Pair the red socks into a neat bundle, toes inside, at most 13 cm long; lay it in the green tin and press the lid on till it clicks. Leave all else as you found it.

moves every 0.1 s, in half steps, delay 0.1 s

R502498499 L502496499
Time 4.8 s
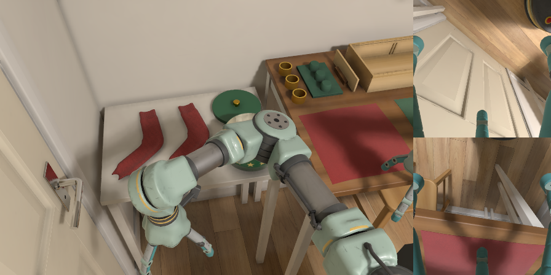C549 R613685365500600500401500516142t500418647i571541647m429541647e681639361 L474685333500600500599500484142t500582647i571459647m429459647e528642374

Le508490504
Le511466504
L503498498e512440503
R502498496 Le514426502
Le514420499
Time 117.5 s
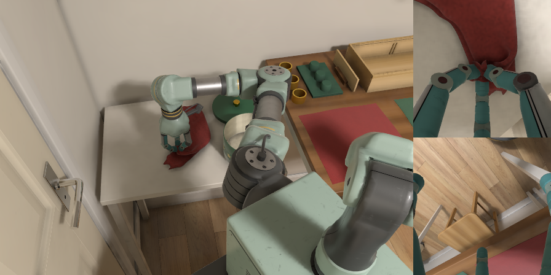C549 R608685354500600500450500587142t500418647i571541647m429541647e649640298 L468715429500600500591500458004t500511646i508495647m491495645e537658433

Li518490501
Lt500505500i508496501m493496501
L500498497i502499500m498499500
hold
L499498496
L498498494
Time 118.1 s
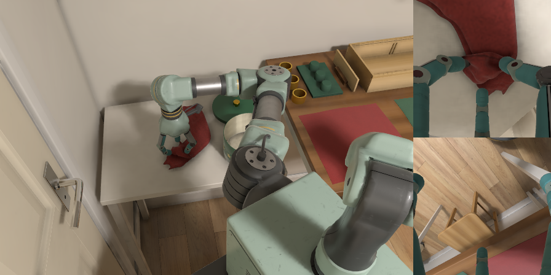C549 R608685354500600500450500587142t500418647i571541647m429541647e649640298 L468715429500600500591500458048t500532647i528484646m472484647e537658433

L495496491
L494496492
L494496492
L494498492
hold
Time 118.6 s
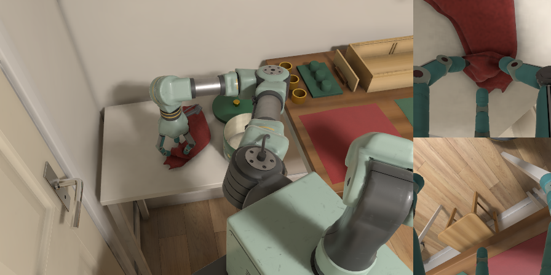C549 R608685354500600500450500587142t500418647i571541647m429541647e649640298 L467715428500600500591500458048t500532647i528484646m472484647e536658433

hold
hold
L499496496
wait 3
L499494498t500502500i501499500m499499500
L498490497
L498482497m499499500
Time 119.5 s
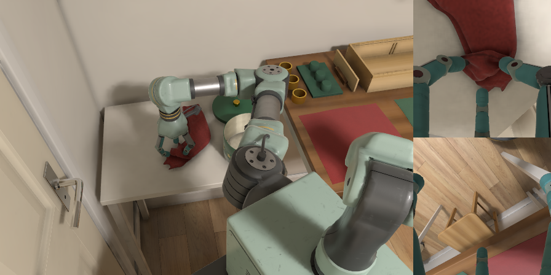C549 R608685354500600500450500587142t500418647i571541647m429541647e649640298 L466715428500600500591500458049t500532647i528484646m472484647e535657433

L498474494
L498468491500504500500
L497464487500508500500
L496466483500516500500
L497468480500526500500
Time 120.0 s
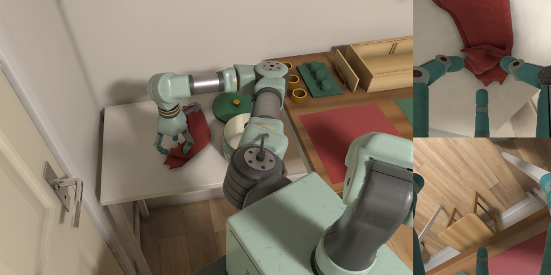C549 R608685354500600500450500587142t500418647i571541647m429541647e649640298 L466710427500600500590500456051t500534647i529483647m471483647e535653434

L497474474500534500500
L498476471500542500500
L498480471500542500500
L499482473500540500500e500466503
L500486477500532500500
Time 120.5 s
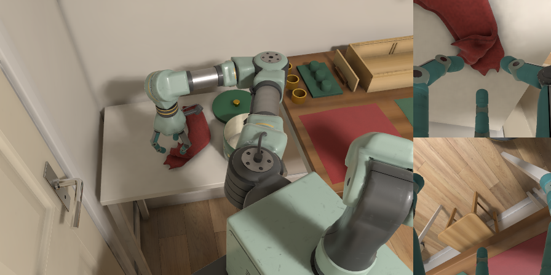C549 R608685354500600500450500587142t500418647i571541647m429541647e649640298 L466706422500600500577500437051t500534647i529483647m471483647e534646435

L499490483500524500500
L498492488
hold
hold
hold
